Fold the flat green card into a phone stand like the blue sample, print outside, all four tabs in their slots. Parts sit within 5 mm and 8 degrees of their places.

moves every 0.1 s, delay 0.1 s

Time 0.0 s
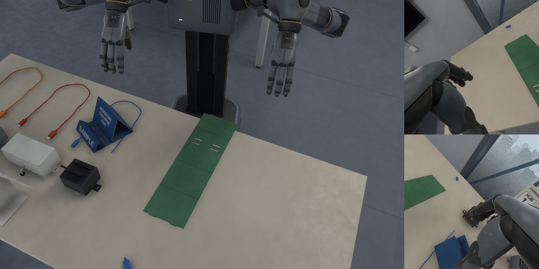C550 R439673472500600500482500402096t517487622i529606624m506607625r482607621e383665548 L555675450500600501518499598096t517513622i529394623m506393625r482393621e618675525

hold
R501500500
R504501500500500498500
R508503501500500495500
R514506502501501491500e499502502
R520508503501501487500e499503502
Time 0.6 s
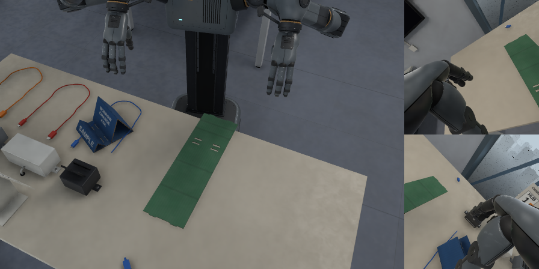C550 R441674472503600500482501402096t517487622i529606624m506607625r482607621e383666548 L555675450500600501518499598096t517513622i529394623m506393625r482393621e618675525

R525508504502502483500e499506502
R530508506503503479500e498507502
R535507508505504476500e499508502
R539505510507505472500e499511502
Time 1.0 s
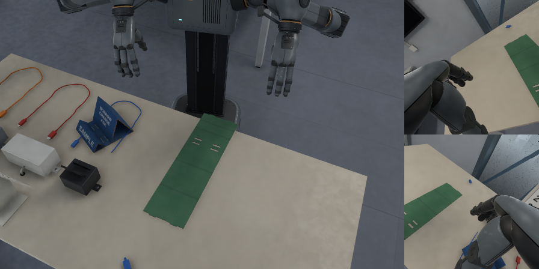C550 R452677474527596503480509402096t517487622i529606623m506607625r482607621e382668548 L555675450500600501518499598096t517513622i529394623m506393625r482393621e618675525

R542503513510506468500e499511504
R542499515515509465500e497513506
R542492516519511462500e498513505
R540488516523513459500e499516505
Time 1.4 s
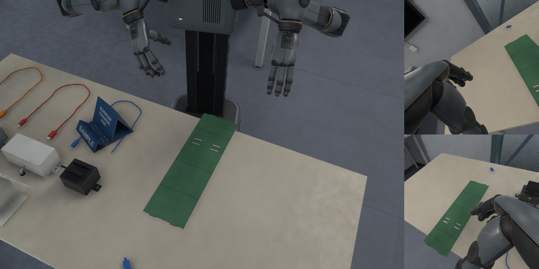C550 R472678480568572511479533408096t517487622i529606623m506607625r482607621e382673550 L555675450500600500518500598096t517513622i529394623m506393625r482393621e618675525

R535482514528514457500e498515508
R529477511534516456500e498516509
R521474506540517455500e500517507
R513474499545517454500e499517509
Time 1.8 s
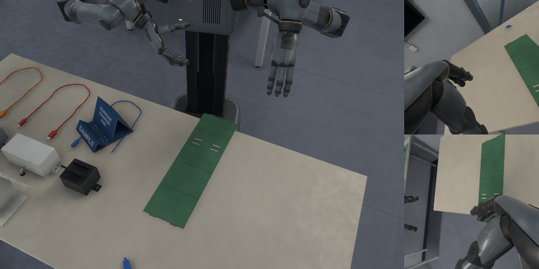C550 R489668486599512509497576435096t517487622i529606623m506607625r482607621e381679552 L555675450500600501518499598096t517513622i529394623m506393625r482393621e618675525

R504477491550518453500e499518511
R495481483554518453500e500518511
R487488475558517452500e501518510
R481493468560516450500e502517507
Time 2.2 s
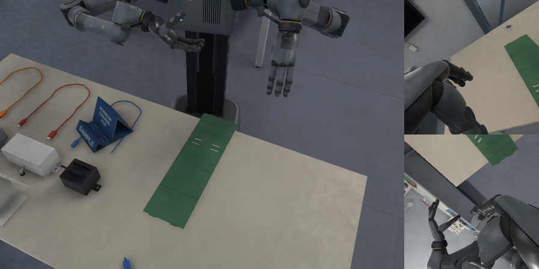C550 R491656481581453467549587495096t517487622i529606623m506607625r482607621e381686556 L555675450500600501518499598096t517513622i529394623m506393625r482393621e618675525

R478497462556516451500e504514501
R478498458549517456500
R481501459542517462500
R485505462538517467500
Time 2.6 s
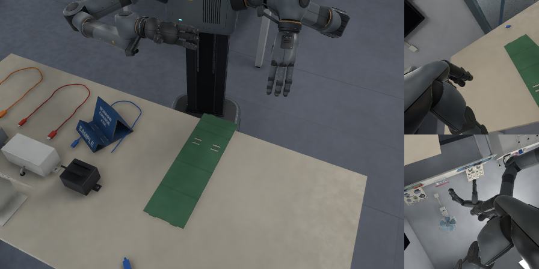C550 R480654463531464412595520525096t517487622i529606623m506607625r482607621e382691556 L555675450500600501518499598096t517513622i529394623m506393625r482393621e618675525

R489513467536516472500e510501480
R494521474535516476500e510501480
R498530481535515480500e511499480
R501535488535514483500e511497480
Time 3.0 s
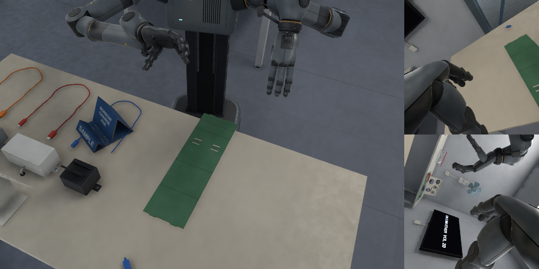C550 R474661447501512401595469497096t517487622i529606623m506607625r482607621e386692548 L555675450500600501518499598096t517513622i529394623m506393625r482393621e618675525

R504538496535513487500e510495481
R507540504534513490500
R508538510531512494500
R508537515529511497500
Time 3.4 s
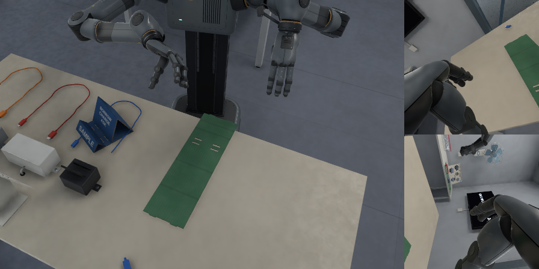C550 R475677445491556418584460463096t517487622i529606623m506607625r482607621e391691540 L555675450500600501518499598096t517513622i529394623m506393625r482393621e618675525

R507533519527510499500
R505529522524509501500
R504524522521508502500
R503521522519507503500e507494490
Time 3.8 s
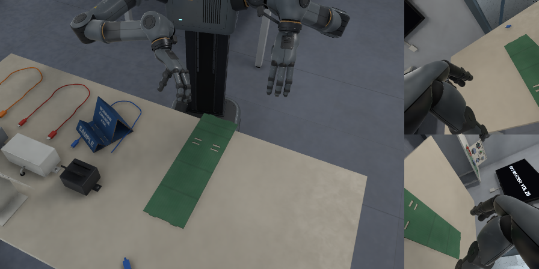C550 R477694453482585451574478436096t517487622i529606623m506607625r482607621e395689534 L555675450500600501518499598096t517513622i529394623m506393625r482393621e618675525

R502517520516506504500e504492492
R501513517513505504500
R500509515510503504500
R500506511508502503500
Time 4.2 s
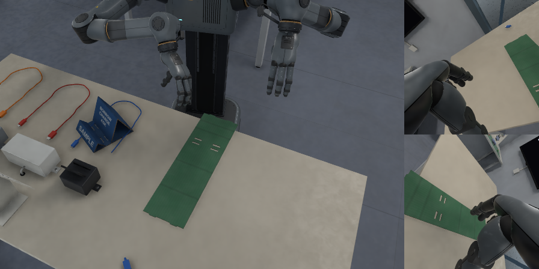C550 R478704464473594479566502425096t517487622i529606623m506607625r482607621e398686530 L555675450500600501518499598096t517513622i529394623m506393625r482393621e618675525

R500504507505502502500
R499502504
R500501502501500500500
R500500500
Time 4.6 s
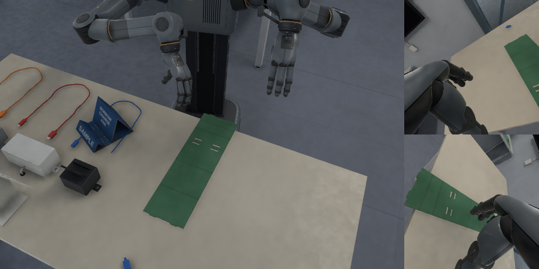C550 R478706468470595487564510424096t517487622i529606623m506607625r482607621e399686529 L555675450500600501518499598096t517513622i529394623m506393625r482393621e618675525

hold
hold
Re502506500
Re510521499
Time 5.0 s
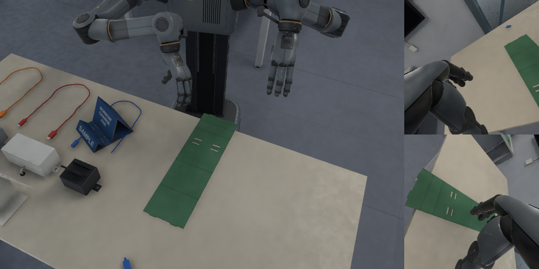C550 R478706468470595488564511424096t517487622i529606623m506607625r482607621e399686529 L555675450500600501518499598096t517513622i529394623m506393625r482393621e618675525

Re517536500
R500500500e522541501
R500499500e526539501
R499499500e529536502
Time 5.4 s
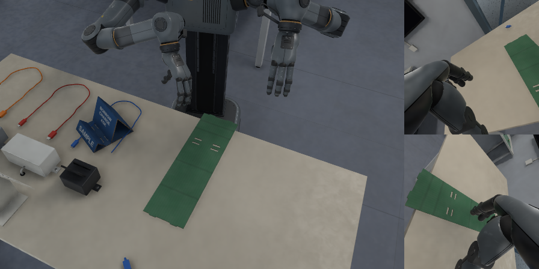C550 R478706468470595488564510424096t517487622i529606623m506607625r482607621e406699529 L555675450500600501518499598096t517513622i529394623m506393625r482393621e618675525

Re531533503
R500500500e533531504
R500500500499501500500e528523504
Re515511502
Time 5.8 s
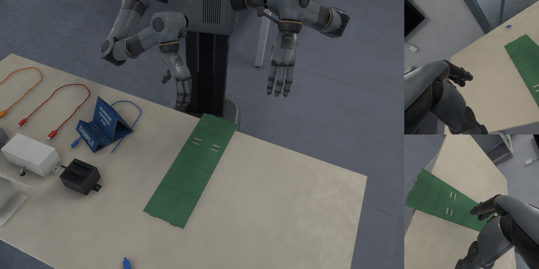C550 R478706468470595488564511424096t517487622i529606623m506607625r482607621e419714531 L555675450500600501518499598096t517513622i529394623m506393625r482393621e618675525

R500500500500500501500
R500500500
hold
Lr500501500
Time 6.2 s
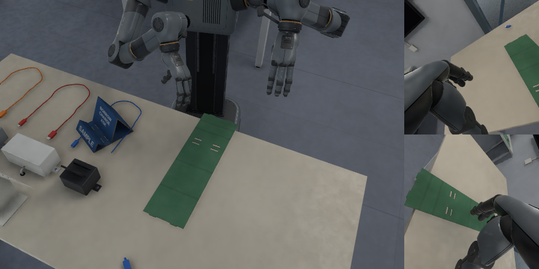C550 R478706468470595488564511424096t517487622i529606623m506607625r482607621e423716531 L555675450500600501518499598096t517513622i529394623m506393625r482393621e618675525

R500501500t500506502i499494501m500494500r501494500 L496502499500501500500t500495502i499506501m500506500r501506500
R501504499t500511502i499489501m500488500r501488500 L490507496500503500500t500489502i499511501m500512500r501512500
R502510498t500512501i499489501m500488500r501488500 L480515492500505499500i499511501m500512500r501512500
R503515497t500511500i499488500m500488500r501488500 L469522488501508499500t500489500i500505500m500511500r501510500
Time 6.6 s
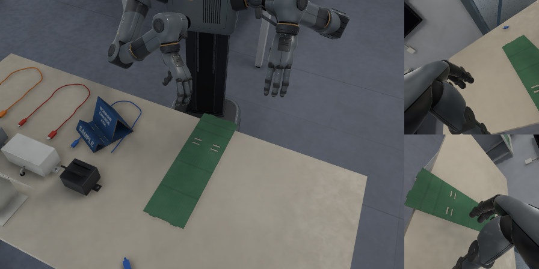C550 R478708468470595488564511424086t517495624i528597625m506599625r483598621e423717531 L552677449500600501521499598086t517505624i528403625m506402625r483402621e617676524

R504518496t500510500i499488500m500488500r501488500 L462527485501510499500t500497500i500505500m500505500
R504519496t500512500i499489500m500488500r501488500 L459530483500510499500t500497500i500504500m500504500r500503500
R504519496t500506500i500499500m500499500r500495500 L459530483500511499500t500497500i500502500m500501500
R505519497t501519499i499492500m500496500r500496500 L458530483501511499500t500488501i500505501m500503500
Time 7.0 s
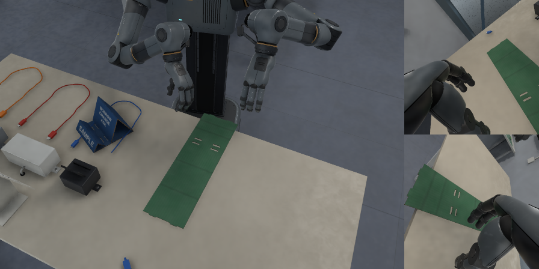C550 R480716466470595488564511424059t517509624i527583625m506584625r484584621e423719534 L536690442503600502535497593073t517499624i528409625m506409625r483409621e610681515

R505520497499500500500t500502500i500496500m500496500r500497500 L458531483501511499500t499500500i500501500m500501500
R504520497t499501500 L458531483500511499500t500493500i500506500m500503500
R504519496 L458530483500511499500t500504499i500499499m500499500
R505519496 L458530484500511499500
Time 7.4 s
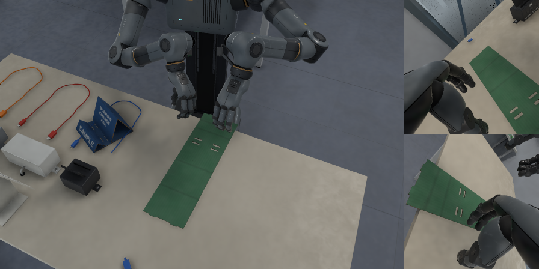C550 R482724465469594487564511424050t517514624i527579625m506581625r484581621e422722537 L517703435506600503551494586064t517492624i527413625m506412625r484410621e597686505

R505520496 L458531484500511499500
R505519496 L458531483500511499500
R506518495 L458530483500511499500
R507518495 L458530483500510499500
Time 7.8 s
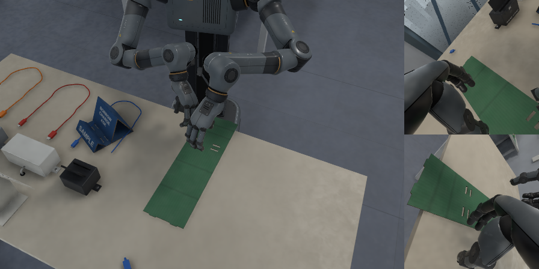C550 R484733463469594488564511424050t516514624i527580625m506580625r484580621e423723539 L499716428509600503564492576069t517496624i527411624m506410625r484410621e582690497

R507518495 L459531483500510499500
R506516494 L459531484500511499500
R505513495 L460532485500510500500
R503510498 L464534486500507500500
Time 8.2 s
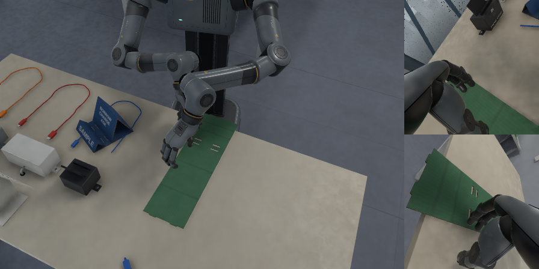C550 R487740460469594488564511424050t516514624i527580625m506580625r484580621e424725539 L481729420511599503576489564069t517496624i527411624m506410625r484410621e564691493

R502508499 L472534488500504500500
R501506500 L481530492499502501500
R500506501 L490522496499501501500
R500507501i500502500 L497514498
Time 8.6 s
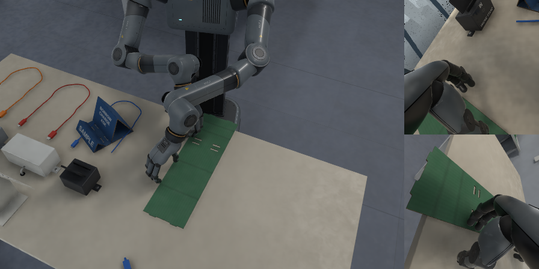C550 R488743460470594487564509424049t516514624i526578625m506580625r484580621e425725540 L470743416512599503580489560069t517496624i527411624m506410625r484410621e547692493

L500507499
Ri500503500
Li500498501
Li500497501
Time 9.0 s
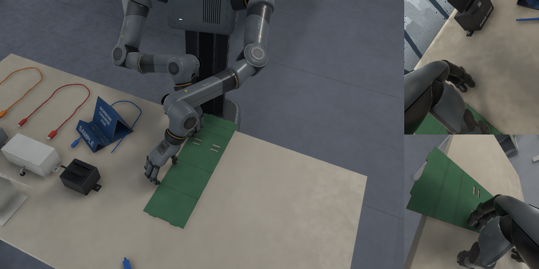C550 R488743460470594486564509423050t516513624i526578624m506580625r484580621e425726540 L469744416510599501580491560069t517496624i527412624m506410625r484410621e545693493

Ri500503501
R500505500i500504501 L503507498i500496500
R500504500 L505507497503499500500i500495500
R500504500 L510506494504499501500
L516506489505499501500i500496499
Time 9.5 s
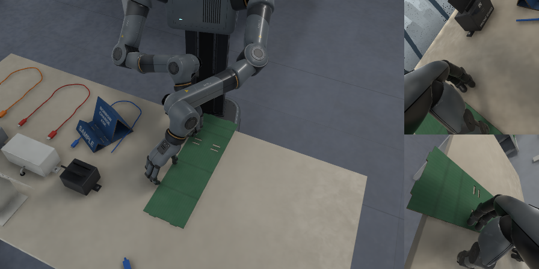C550 R488743460470594486564509423050t516513624i526579625m506580625r484580621e425726540 L470744416509600502580491559069t517496623i527411625m506410625r484410621e546693493

L524506485504500501500i500498499
L531505482503502500500
L538505481502502499500i500502500
Ri500503500 L541505481502503499500
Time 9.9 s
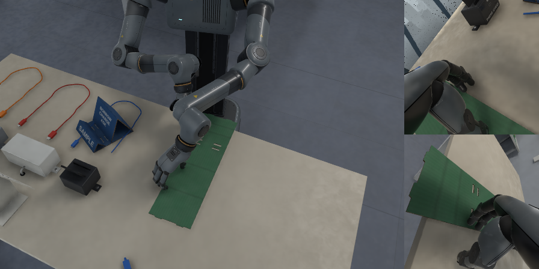C550 R488742460470594486564509424051t516513624i527580625m506580625r484580621e425726540 L478744410507600506581491558071t517496623i528407624m506410624r484410621e546691493

L543505483502503499500i500503500
Ri500501500 L543505487501503499500
L545505490501503499500m500501501
L546505493502503499500e521497500
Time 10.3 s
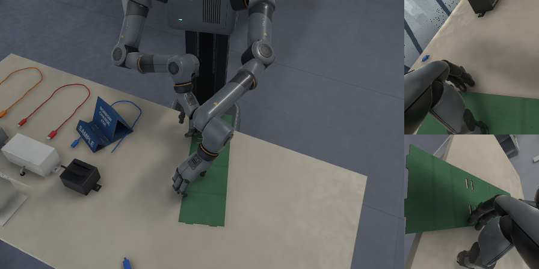C550 R488742460470595486564509424052t516513624i527582625m506580625r484580621e425726540 L495744404507600506584491553070t517496623i528410624m506409624r484410621e551689492

Ri500499501 L546505496502502499500e526498501
L546505500501502499500
Ri500498501 L545505503501503499500m500502501
Ri500498500 L545505506502503499500
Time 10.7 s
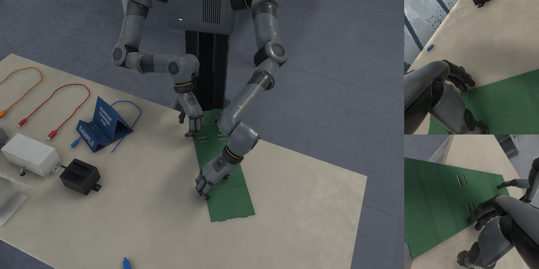C550 R488742460471595486564509424051t516513624i527582625m506580625r484580621e425725540 L513744402507600505587491549070t517496623i527410624m506409624r484410621e562689492

L545505509502503499500m500503501
L544505512502503499500
L543505515502503499500
Ri500499500 L542505518502503499500m500503500
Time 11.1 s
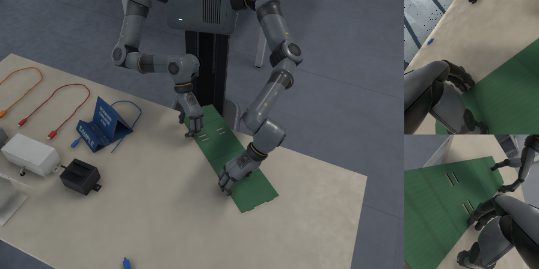C550 R488743460471595486564509424051t516513624i527580625m506580625r484580621e425725540 L531744406508600504589491544070t517496623i528410624m506409625r484410621e577692496

L541505521502504499500i500500501m500503500
Ri500499499 L538505523502504499500i500501501m500503500
L535505524502503498500e532499520
L531505524502503498500i500505501
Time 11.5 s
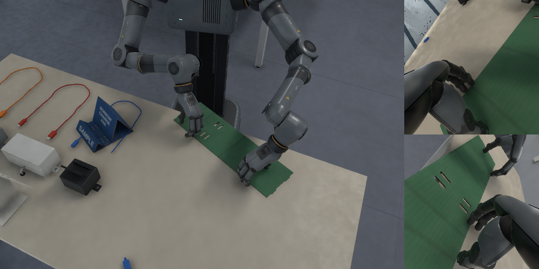C550 R488743460470595486564509424051t516513624i527580625m506580625r484580621e425726540 L547744414507600504592492539071t517496623i528406625m506410625r484410621e592694504

Ri500498500 L526505522i499506501
L521505519501502499500i499508501
L516505514i499509500
L511505509502501498500i499510500m500499500
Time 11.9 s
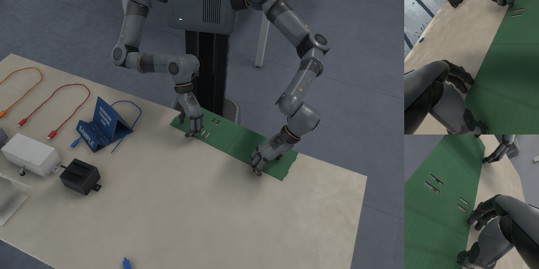C550 R488743460470595486564509424051t516513624i527581624m506580625r484580621e425725540 L556744423508600504593491536071t517496623i528405625m506412625r484410621e603693512

L508504505
Ri500497501 Li499507500m500499500
Li500504500
Li500503500
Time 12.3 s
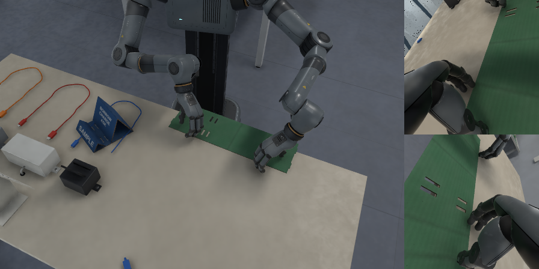C550 R488743460470595486564509424050t516513624i527580624m506580625r484580621e425725540 L559744426508600504593491534069t517496623i527413625m506410624r484410621e605693514

Li500502501
R498503499 L504502500i500501501
R498501500 L506499498
L513495496i500501500
L522491496500500499500i500501500
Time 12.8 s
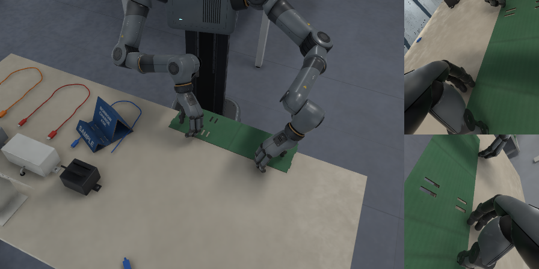C550 R488742460470595487564509424050t516513624i527580625m506580625r484580621e425725540 L561744426509599505593490534069t517496623i527412625m506410625r484410621e605693514

R499501500i500499500 L533491499499501499500i500498500
L543495502
L547497503499501500500i500498499
Ri500500499 L549498503499502500500
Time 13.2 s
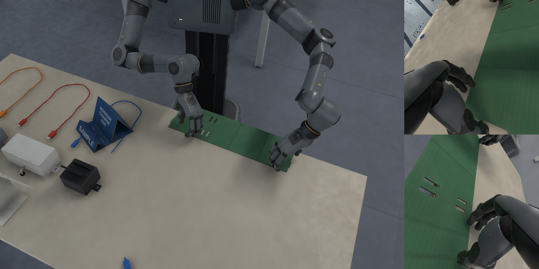C550 R488742460470595487564510424050t516513624i526579625m506580625r484580621e425725540 L574741425510599504594489534069t517496623i527412625m506410625r484410621e608690516

L544500503499502499500
L535502502i500499500
L522506502
Ri500500501 L509510501e501499502
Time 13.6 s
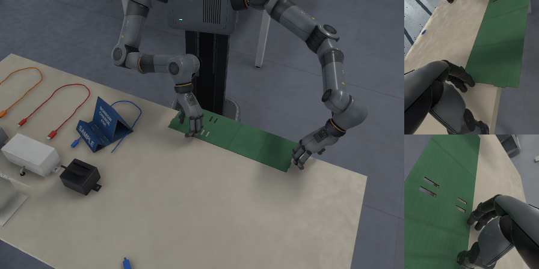C550 R488743460470594487564510424050t516513624i527579624m506580625r484580621e425725540 L593741427510599502594490532069t517496623i527411624m506410625r484410621e611688518

L499510502
L494506503
R496501501i500501500 L489503505500502500500
R491501504 L486502506500505500500m500499500
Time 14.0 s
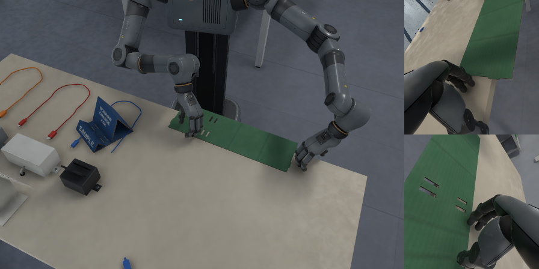C550 R488742460470594487564510424050t516513624i526579625m506580625r484580621e425725540 L595744427510599502594490532069t517496623i527410625m506411625r484410621e611688519

R484501507 L482502507500509500500
R478501509 L478502508500513500500
R475501510 L475502509500515499500
R475501511i500499500 L475502509500516499500
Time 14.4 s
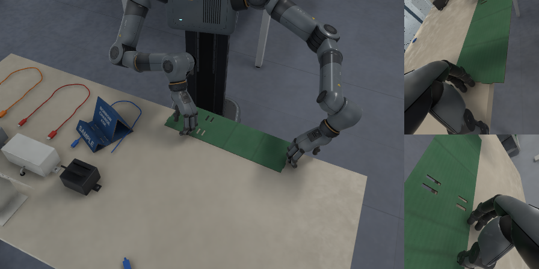C550 R482742463470594487564510424051t516513624i527581625m506580625r484580621e420726544 L587744430510600500598490520069t517496623i527411625m506410624r484410621e611689519

R476501511 L476502508501517500500i500498500
R477501510 L476503508501517500500
R481501508i500499500 L480503507500514499500
R487501506 L485502506500510499500
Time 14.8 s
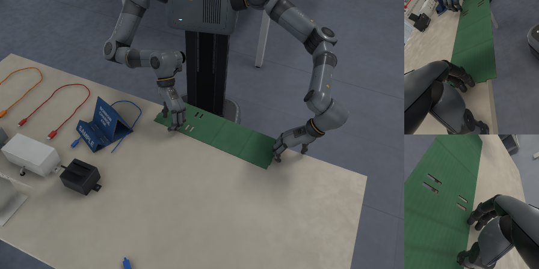C550 R471742468470594487564510424051t516513624i527580625m506580625r484580621e413727551 L577744434510599497599490495069t517496623i527411625m506410624r484410621e609690517

R492501503 L491503503501506500500i500497500
L496503501
hold
Li500496500
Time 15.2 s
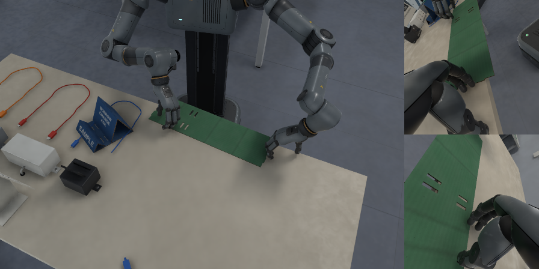C550 R467742469470594487564510424050t516513624i527580625m506580625r484580621e410727554 L573744435509599497598490485069t517496623i527411625m506410624r484410621e608691516

hold
L499500500500500499500
L498496498
L491492491500499500500
Ri500501500 L481491481500498500500
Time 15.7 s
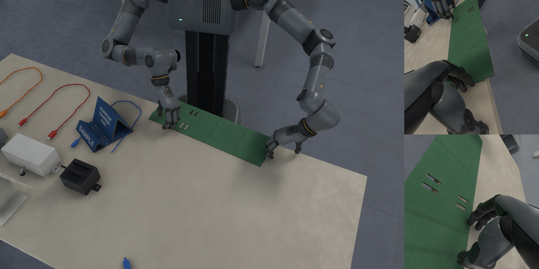C550 R467742469470594487564510424050t516513624i526579625m506580625r484580621e410727554 L573743435510599497598490485070t517496623i528409625m506410625r484410621e607691515

L472493473500498499500i500501500
Ri500501500 L465496468500497500500i500502500
Ri500502500 L466499469499497500500
L471503474499497500500
